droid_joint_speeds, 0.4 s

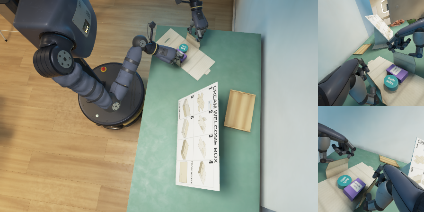R joints 22 12 -58 111 -22 -85 84, 495 8 72, 33 22 -92, 90 -35 24, 29, tips 16 17 107, 16 78 108, 6 43 74, -10 40 66, -22 39 59. L joints 38 21 -24 68 80 -76 -45, 589 119 73, -16 -35 -92, -50 83 -23, 29, tips 16 -17 107, 16 -78 107, 6 -44 74, -10 -40 66, -22 -39 60. Torso joints 690. Base. Camera 500 -581 1121, -7 28 -96, 100 5 -5

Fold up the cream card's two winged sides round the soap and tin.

[0.10, -0.22, 0.28, -0.31, 0.55, -0.05, -0.13, 0.70, 0.000, 0.000, 0.000, 0.000, 0.000, 0.000, 0.000, 0.000, 0.000, 0.000, 0.000, 0.000, 0.000, 0.000, 0.000, 0.11, -0.07, -0.32, 0.05, -0.40, -0.12, 0.54, 0.70, 0.000, 0.000, 0.000, 0.000, 0.003, 0.000, 0.000, 0.000, 0.000, 0.000, 0.000, 0.000, 0.000, 0.000, 0.000, 0.000, 0.000, 0.000, 0.000]
